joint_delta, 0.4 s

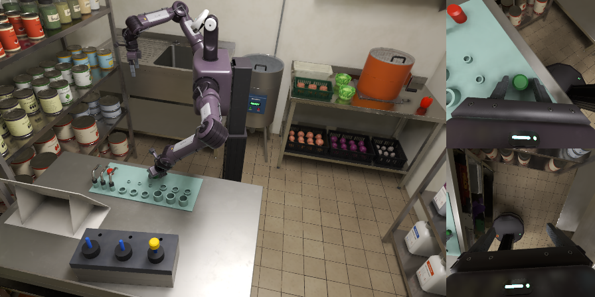R joints -35 144 46 99 -79 40 139, 484 -241 354, 0 0 -100, 0 -100 0, 110. L joints 50 98 -98 123 -17 3 50, 330 298 29, 34 -45 -82, -80 -60 0, 51. Torso joints 749. Base. Camera 101 1407 1109, -8 -77 -63, -100 6 6

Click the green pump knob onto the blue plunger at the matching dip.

L498497499496503501499460 B500500500
